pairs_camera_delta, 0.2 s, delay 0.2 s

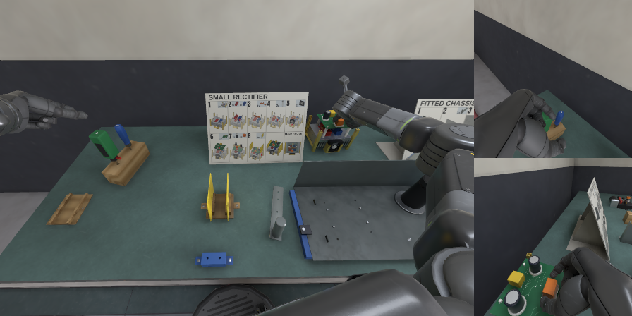R 452 -165 804, -6 14 99, 100 -6 7, 21, tips 15 21 125, 15 71 126, 7 43 70, -10 41 62, -22 40 56. L -392 -111 444, 37 -5 93, 87 36 -33, 21, tips 15 -22 124, 15 -73 126, 6 -44 74, -10 -41 66, -22 -39 60. Base. Head -16 47. Camera 631, 0 -68 -73

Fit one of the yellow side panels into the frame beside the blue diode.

R: position x=-29 y=-20 z=-40 rotation rx=-0.7 ry=-1.1 rz=-1.7 grip=+1 thumb thumb_x=+0 thumb_y=-1 thumb_z=+0 index index_x=+0 index_y=+2 index_z=+0 middle middle_x=-1 middle_y=+0 middle_z=+4 ring ring_x=+0 ring_y=+0 ring_z=+3 little little_x=+0 little_y=+0 little_z=+2 | L: position x=+0 y=+0 z=+0 rotation rx=-0.1 ry=+0.0 rz=+0.0 grip=-1 thumb thumb_x=+0 thumb_y=+0 thumb_z=+0 index index_x=+0 index_y=+0 index_z=+0 middle middle_x=+0 middle_y=+0 middle_z=+0 ring ring_x=+0 ring_y=+0 ring_z=+0 little little_x=+0 little_y=+0 little_z=+0 | base forward=+0 left=+0 turn_left=+0.0 | head pan=+0.1 tilt=+0.0
